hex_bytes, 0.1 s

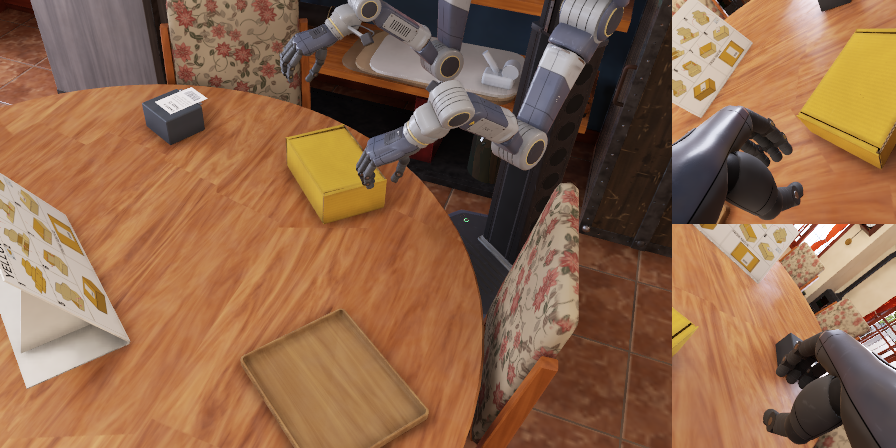R -73 868 1478, -32 95 -2, -85 -29 -43, 38, tips 15 20 125, 21 73 126, 4 73 125, -12 74 122, -27 76 109. L 116 865 1081, 1 100 9, 99 0 -10, 32, tips 15 -24 124, 21 -70 125, 4 -70 125, -13 -71 122, -28 -73 109. Base. Camera 1038, 1 68 73, 100 -2 0

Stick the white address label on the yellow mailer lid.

6E88C68A07BB7C979C9E58008008008008008008008008008008008008007F1800800800800800800800AB2800800800800800800800800800800800800800800800800800800
